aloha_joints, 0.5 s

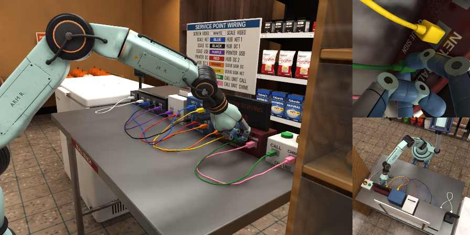R joints 23 22 81 34 31 -43, 676 -209 848, 63 -3 -78, 78 -2 63, 19, tips 0 28 100, 11 -5 140, -11 -5 139. Torso joints 30. Base. Camera 32 -738 1153, 57 77 -28, 81 -59 1
[0.401, 0.376, 1.411, 0.587, 0.541, -0.743, 0.13, 0.000, 0.028, 0.100, 0.011, -0.005, 0.140, -0.011, -0.005, 0.139, 0.030, 0.000, 0.000, 0.000]

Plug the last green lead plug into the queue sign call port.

[0.403, 0.366, 1.432, 0.604, 0.529, -0.762, 0.02, 0.000, 0.028, 0.100, -0.008, 0.000, 0.132, 0.007, -0.002, 0.131, 0.030, 0.000, 0.000, 0.000]
